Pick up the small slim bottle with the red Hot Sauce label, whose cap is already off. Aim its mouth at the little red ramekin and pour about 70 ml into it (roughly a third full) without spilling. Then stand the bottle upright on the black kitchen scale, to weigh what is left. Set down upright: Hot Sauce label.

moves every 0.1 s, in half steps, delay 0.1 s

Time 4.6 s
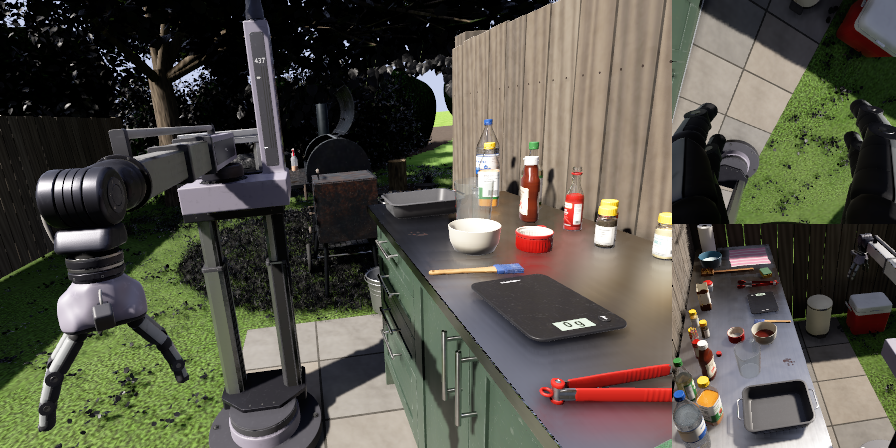C515 R425573354498599490417493444126t518426647i518574647m482574647r482426647e423512385

hold
R505500505498496502500t500506500i500494500m500494500r500506500
R516498511493492503500t500512500i500489500m500489500r500511500
R527496519487486506500t500511500i500489500m500489500r500511500
R536494525482480509500t500509499i500489499m500489499r500510499
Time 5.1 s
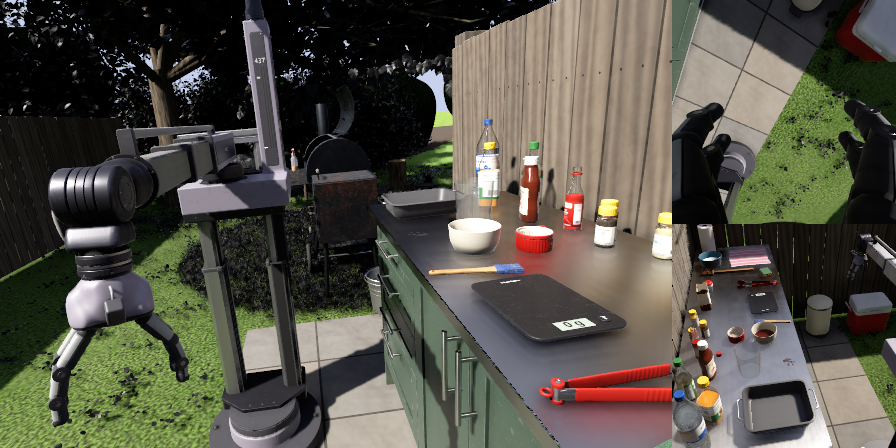C515 R428573356497599485421488440111t518437647i518564647m482564647r482436647e426512390

R545490533480476510500t500506500i500489500m500489500r500511500
R550488538479472512500t500505500i500489500m500489500r500511500
R555486541479470516500t500505500i500488500m500488500r500512500
R557484542479470516500t500507500i500489500m500489500r500511500
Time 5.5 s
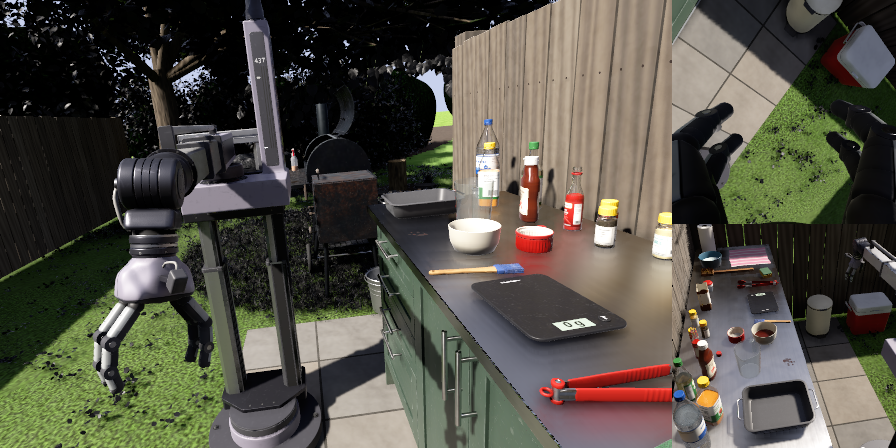C515 R436571363493595471433474430093t518443647i518552647m482552647r482447647e433512402

R557482542481470517500t500508500i500496500m500496500r500504500
R555482543482470517500t500508500i500495500m500495500r500505500
R559480544482470517500t500509500
R559480544482470517500t500501500i500492499m500492499r500508499
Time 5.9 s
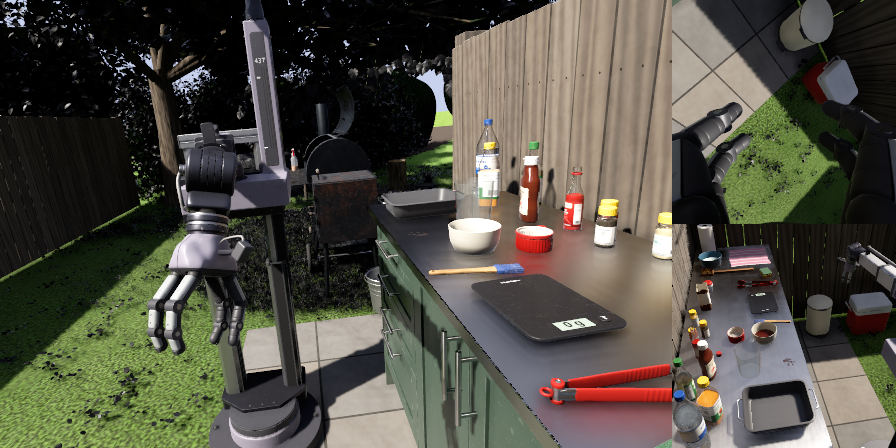C515 R447567372490589456454457423076t518453647i518544647m482544647r482455647e445512421

R562478547484468519500t500511499i500476496m500476496r500524496
R562478547484468519500t500501500i500501500m500501500r500499500
R564478547484468519500t500502500i500506501m500506501r500494501
R564478547486468518500
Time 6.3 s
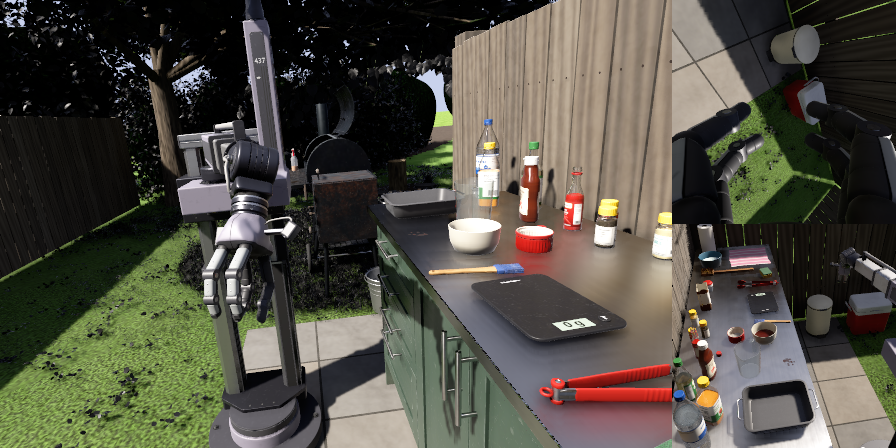C515 R462561382490580441483441421062t518458647i518537646m482537646r482463646e458512441

R566480549486468518500
R566480551486468518500i500502500m500502500
R567478552486466518500
R569480552486466518500
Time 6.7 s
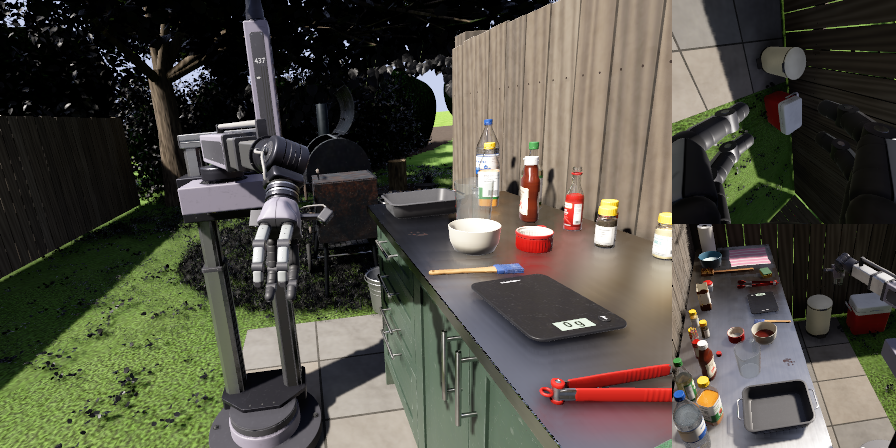C515 R474557392495574433506433426068t518458647i518542647m482542647r482458647e465512453

R568482550487468516500
R570482550489466516500
R571482552489464516500
R573482553489464516500
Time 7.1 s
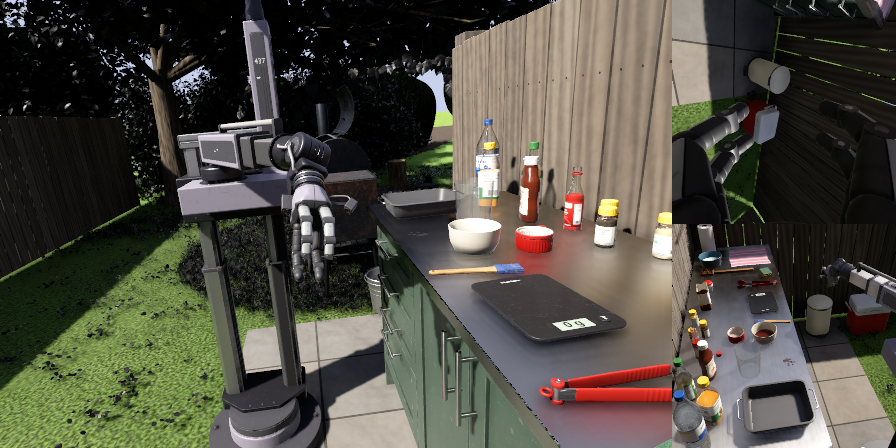C515 R491552404505566425535429439068t518458647i518542647m482542647r482458647e473512471

R571484552487466514500
R573484553487464514500
R573486555489464514500
R575488555489464514500
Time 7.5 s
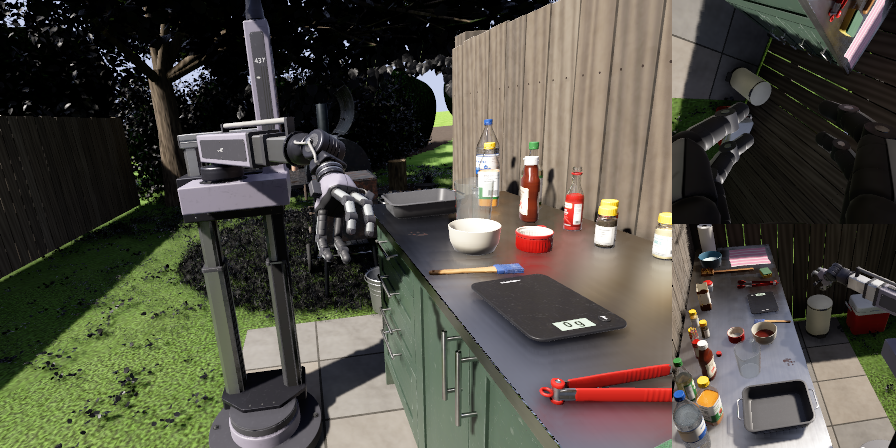C515 R506549416517561422556429457068t518458647i518542647m482542647r482458647e479512482

R575488553490464512500
R574490551490464512500
R575490553490462512500
R575490553490464512500
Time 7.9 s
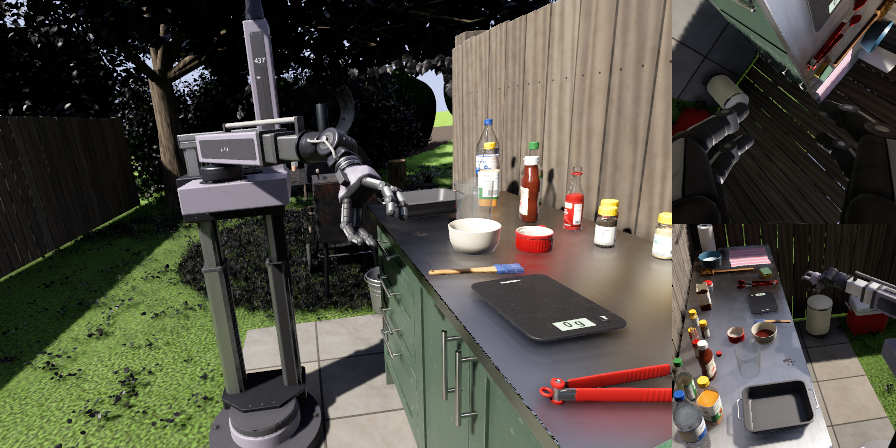C515 R522547427532557424571432479068t518458647i518542647m482542647r482458647e485512492

R575492553488464512500
R576492551488464512500
R578494552488462512500
R578494552490464512500
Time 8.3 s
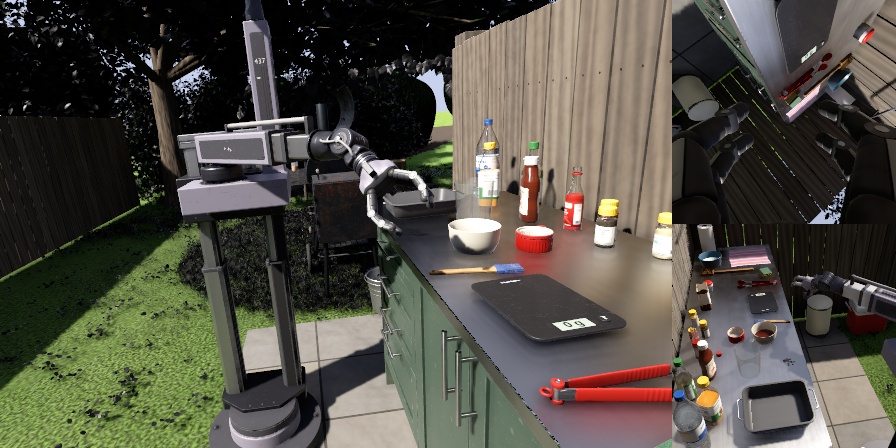C515 R538545439547553429579438505068t518458647i518542647m482542647r482458647e491512499

R579494554490464512500
R579494554488462510500
R579496554488462510500
R579498554488462512500
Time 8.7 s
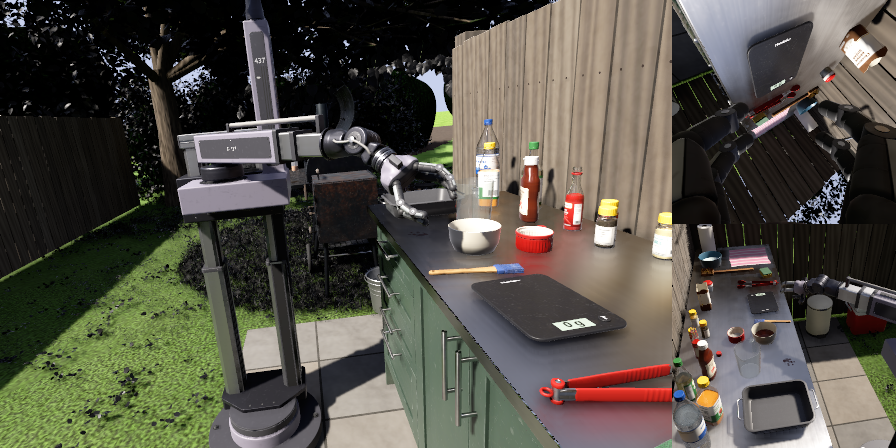C515 R555544451560552439578447532068t518458647i518542647m482542647r482458647e498512504

R579496554488464512500
R581496554486464510500
R581498556486464510500
R581500556486464510500
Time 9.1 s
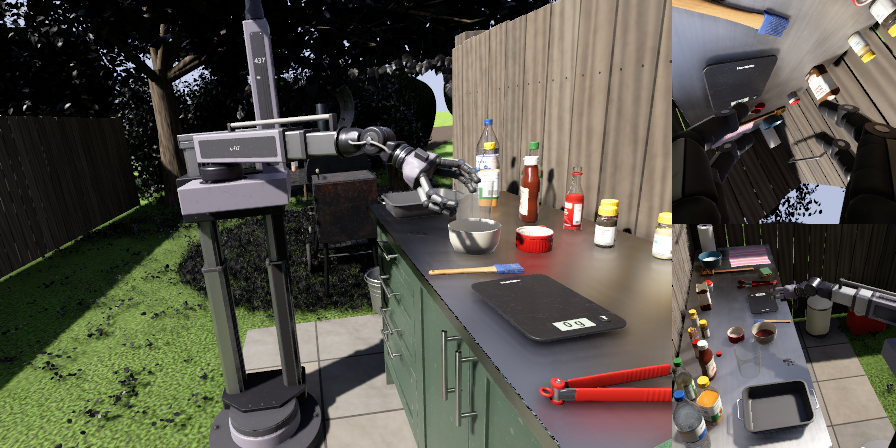C515 R572543464570551450571457556068t518458647i518542647m482542647r482458647e508512508

R583498557486462510500
R585498557484462509500
R585500557484464509500
R582500559484464509500
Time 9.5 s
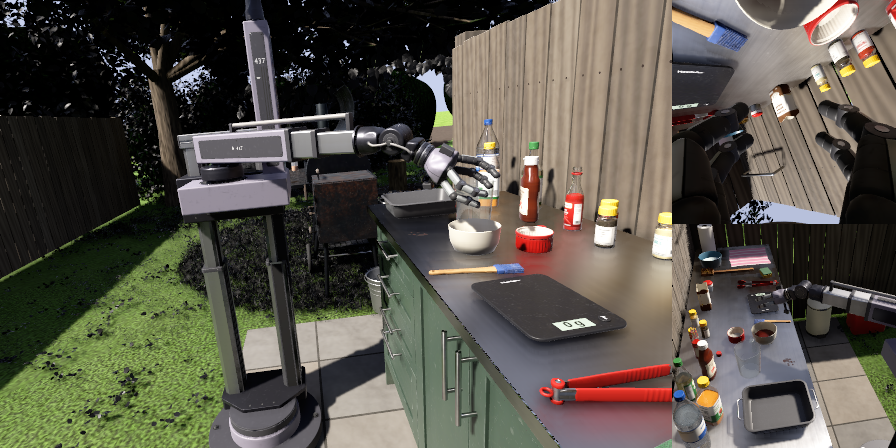C515 R587543475578551463557467575068t518458647i518542647m482542647r482458647e516512510

R582500561484464507500
R586500561484464507500
R586502561484464507500
R586504563484464507500
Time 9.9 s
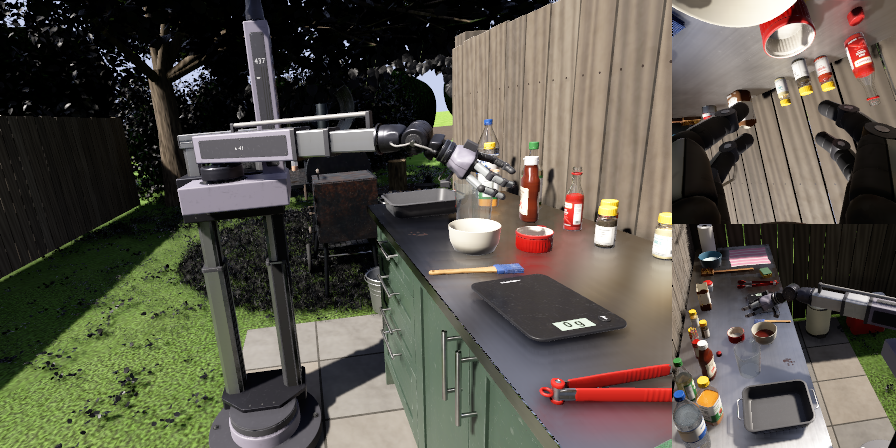C515 R607544490583551479535481592068t518458647i518542647m482542647r482458647e534512514

R587502568485462505500
R588504570485462505500
R583504565485466505500
R576504561487470504500
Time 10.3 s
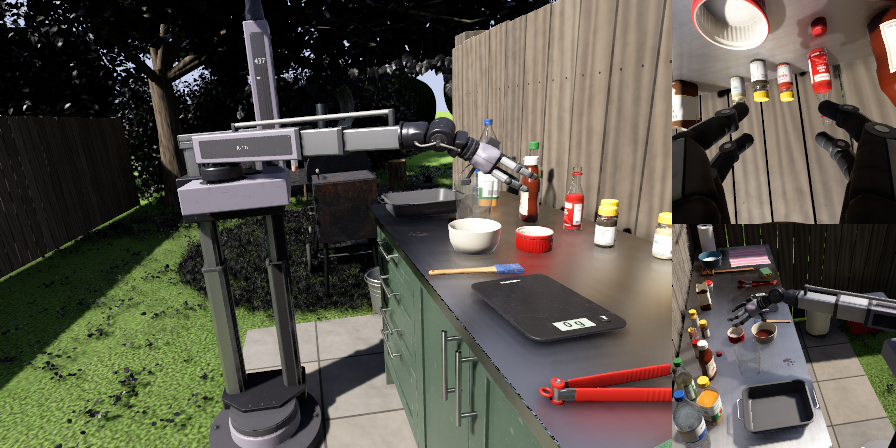C515 R625545506585553495510494599068t518458647i518542647m482542647r482458647e550512518

R558502548491474502500
R547502540493478503500
R535502529496484501500
R524502523496490501500
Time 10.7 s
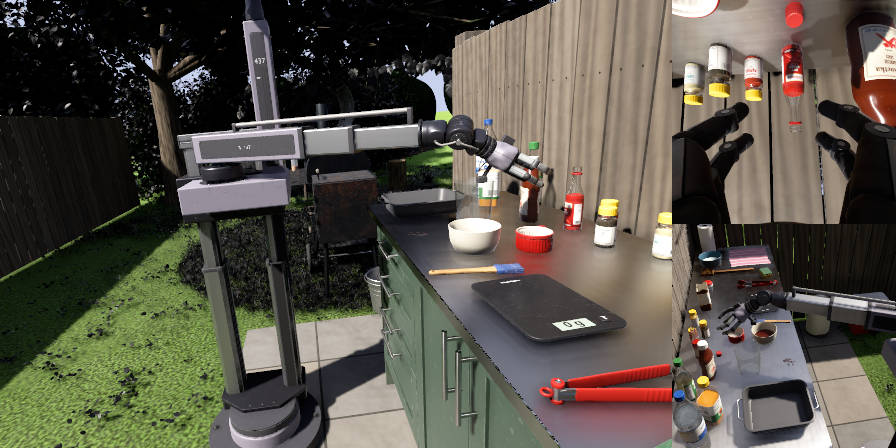C515 R635545514584554505495499600068t518458647i518542647m482542647r482458647e559512520

R514500513
hold
hold
hold
hold
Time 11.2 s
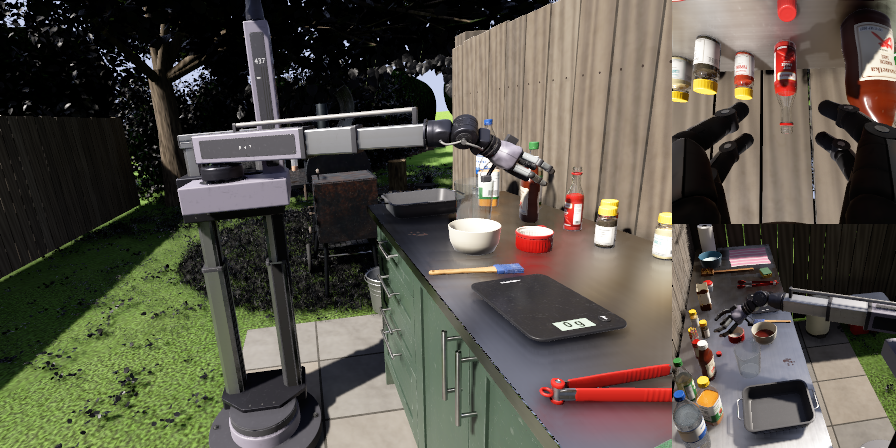C515 R637545517584554506492500600068t518458647i518542647m482542647r482458647e562512521

R500502500
R500510500e500508498
R500526500500498500500e500524498
R500542500e500540498
R500554500e504546499
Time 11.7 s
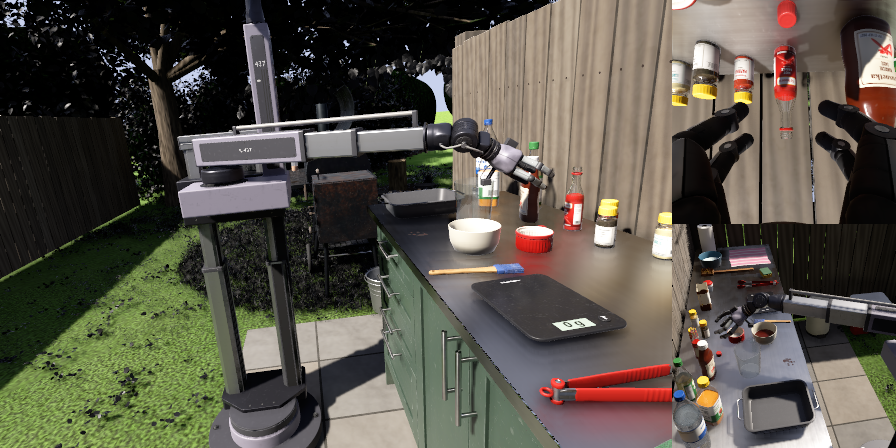C515 R637550517583555507491500600068t518458647i518542647m482542647r482458647e562517521

R500562500e506548501
R500558500e504546501
R500552500e502546500
R500550500e500544500
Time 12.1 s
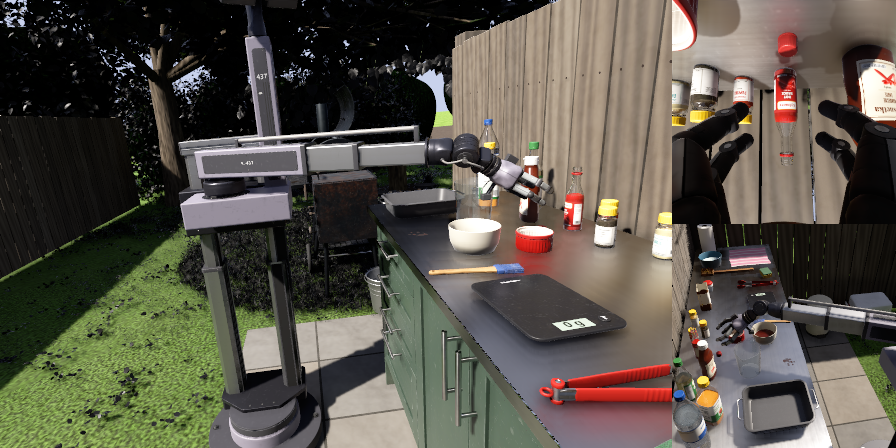C515 R637560517583556507491500600068t518458647i518542647m482542647r482458647e563524521

R500546500e500546500
R500534500e496540501
hold
hold
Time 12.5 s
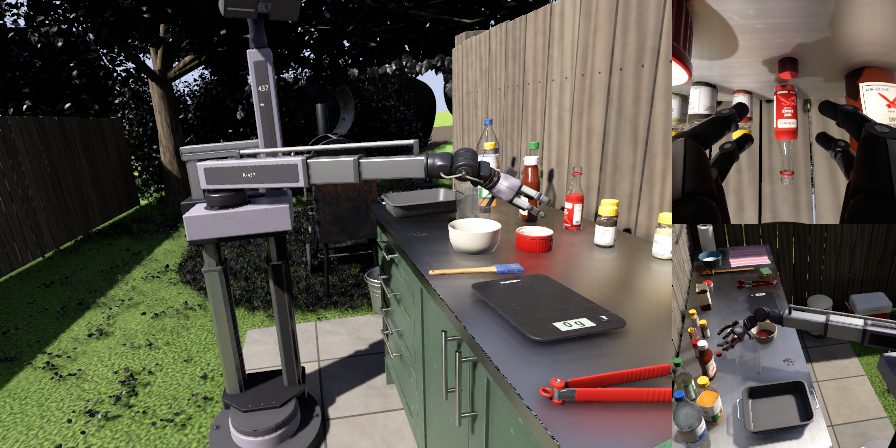C515 R637568517584554507491500600068t518458647i518542647m482542647r482458647e562535521

hold
hold
hold
R522500502
R546500503
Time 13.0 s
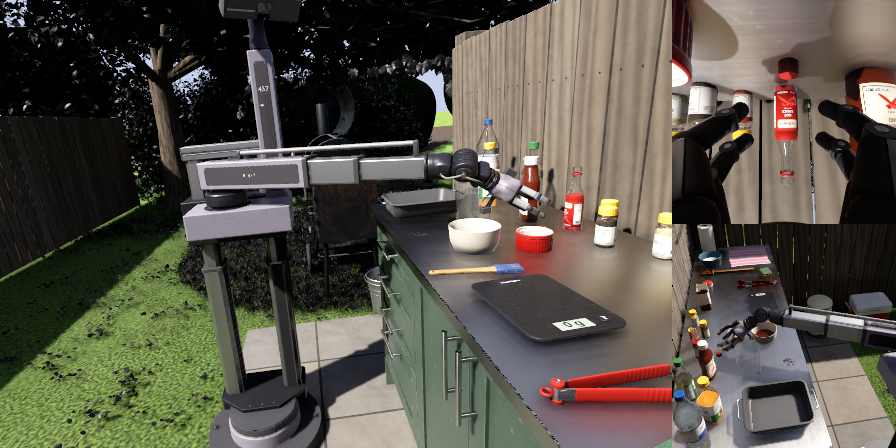C515 R637568517584554507491500600068t518458647i518542647m482542647r482458647e562534521

R572502506
R584500506
R582500506
R572500506
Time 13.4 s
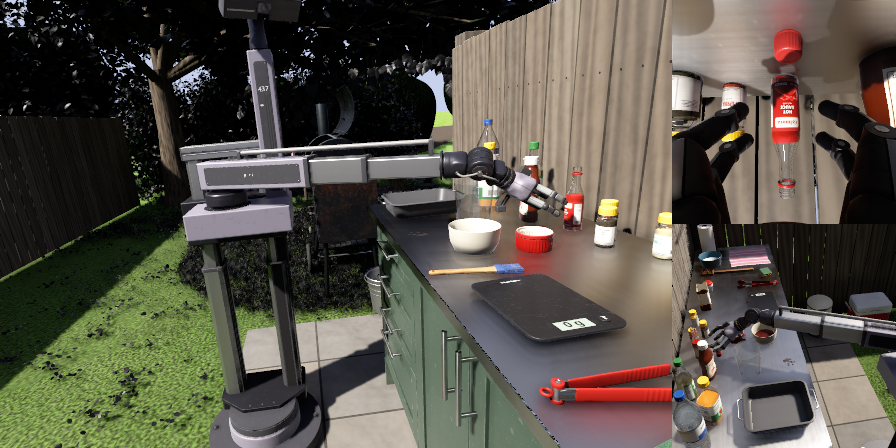C515 R651568518584555507491500600068t518458647i518542647m482542647r482458647e576534521

R558500503
R546500503
R532500502
R520500502
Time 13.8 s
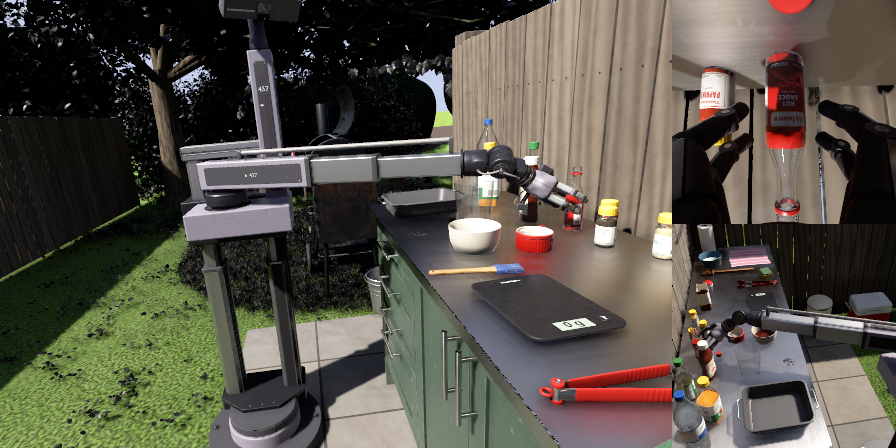C515 R664568519583555507491500600068t518458647i518542647m482542647r482458647e588534522

R510500502
hold
R500500500
hold
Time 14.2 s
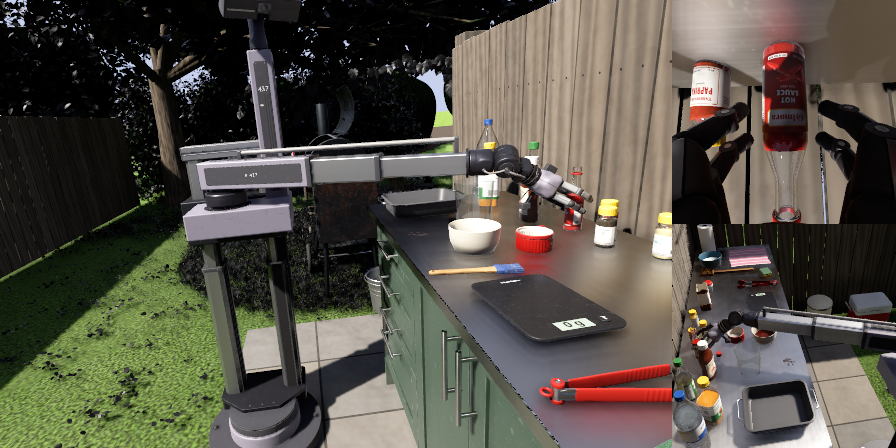C515 R666568520583555507491500600068t518458647i518542647m482542647r482458647e591534522

Rt500503500i500497500m500497500r500503500
Rt500505500i500495500m500495500r500505500
Rt500505500
Rt500505500i500495500m500495500r500505500
Rt500505500i500495500m500495500r500505500
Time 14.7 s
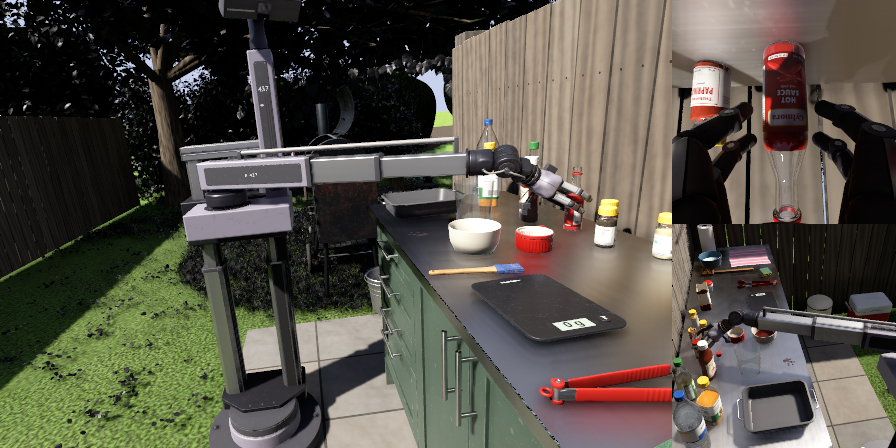C515 R666568520583555507491500600059t518463647i518538647m482538647r482462647e591534522

Rt500505500i500495500m500495500r500505500
Rt500505500i500495500m500495500r500505500
Rt500505500i500495500m500495500r500505500
Rt500505500i500495500m500495500r500505500
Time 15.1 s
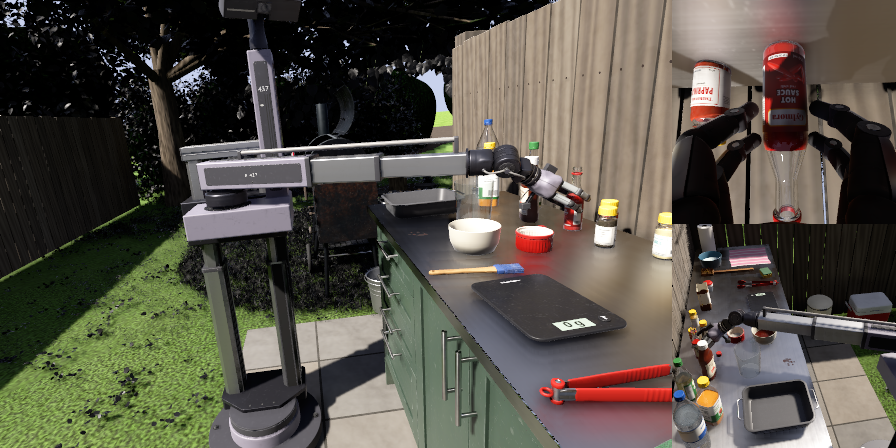C515 R666568520583555507491500600048t518469647i518532647m482532647r482468647e591534522

Rt500505500i500495500m500495500r500506500
Rt500505500i500494500m500494500r500506500
R500500500t500505500i500499500m500495500r500506500
Rt500502499i500498499m500498499r500502499
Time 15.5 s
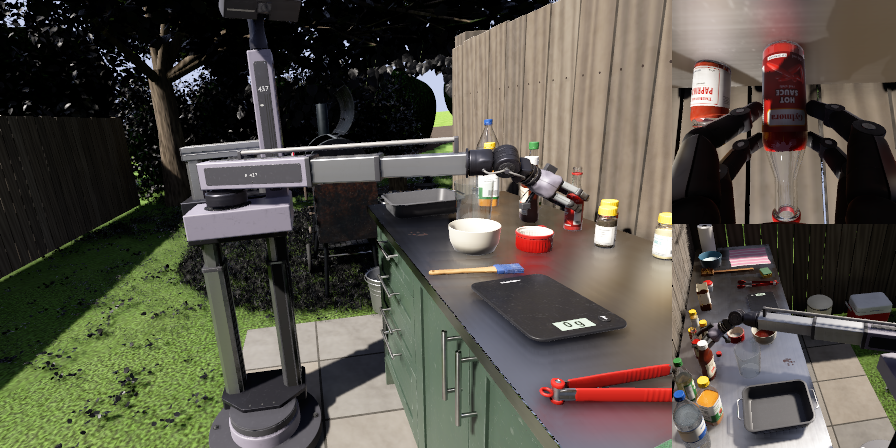C515 R666568520583555507491500600039t518474647i518529647m482527647r482473647e591534522

Rt500508498i500488497m500489497r500511497
Rt500514495i500478493m500479493r500519493
Rt500513496i500480494m500481494r500518494
hold
